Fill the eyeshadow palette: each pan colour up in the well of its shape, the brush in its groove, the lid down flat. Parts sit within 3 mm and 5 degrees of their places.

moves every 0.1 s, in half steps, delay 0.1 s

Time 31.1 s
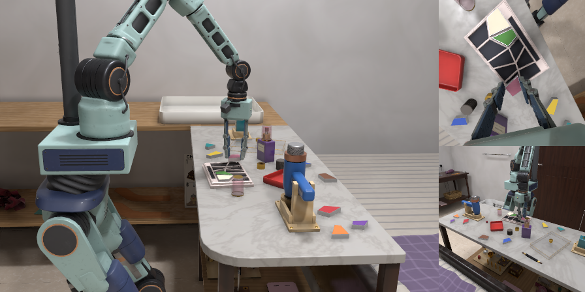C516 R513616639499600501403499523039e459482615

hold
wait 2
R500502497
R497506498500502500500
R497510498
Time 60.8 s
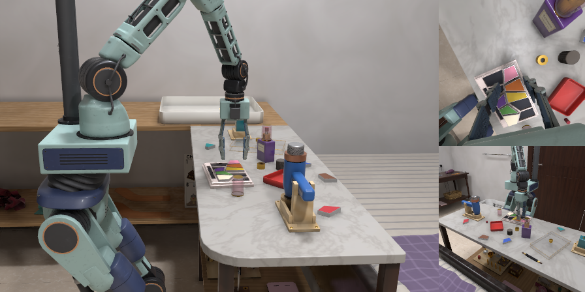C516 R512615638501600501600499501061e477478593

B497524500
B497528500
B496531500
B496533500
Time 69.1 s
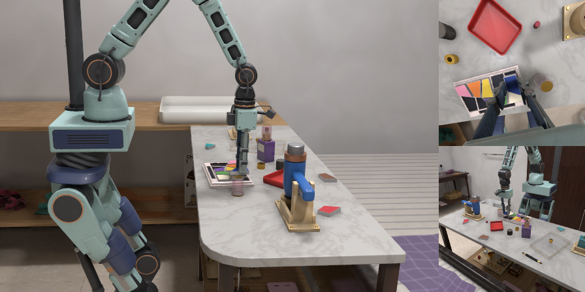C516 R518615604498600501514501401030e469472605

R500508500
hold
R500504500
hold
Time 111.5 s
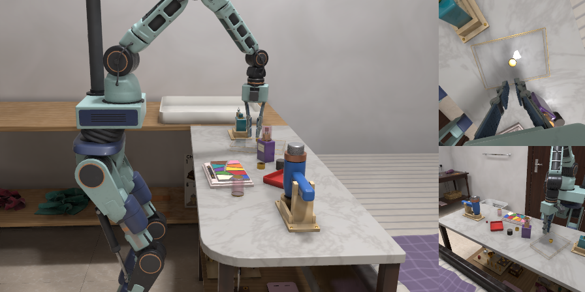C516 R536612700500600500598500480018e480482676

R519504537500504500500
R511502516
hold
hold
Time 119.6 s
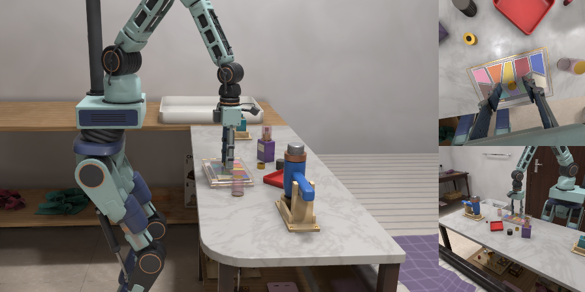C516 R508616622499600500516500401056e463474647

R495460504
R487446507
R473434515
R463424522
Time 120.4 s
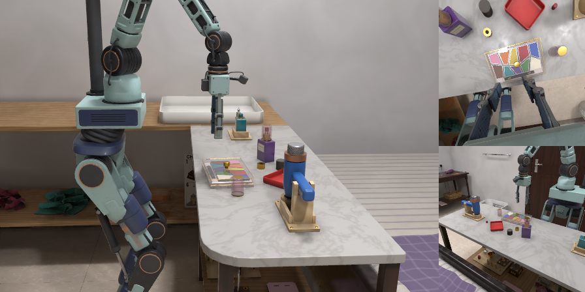C516 R496590628500600499516499401056e440458660

R488482506
R496492502
hold
hold
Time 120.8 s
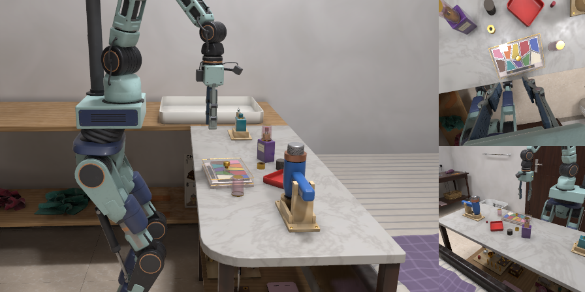C516 R494586630499600500515500401056e437457662

hold
hold
hold
hold
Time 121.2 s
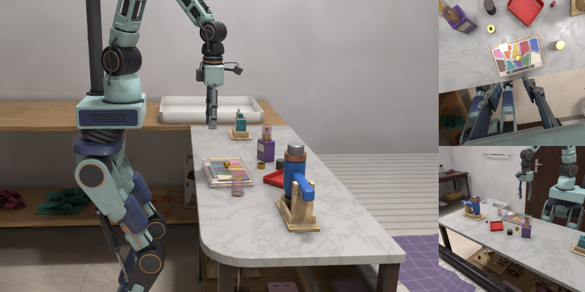C516 R494586630499600500515500401056e437458662

hold
hold
hold
hold
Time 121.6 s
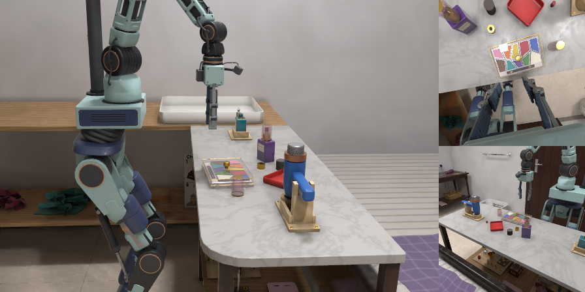C516 R494586630499600500515500401056e437458662

done
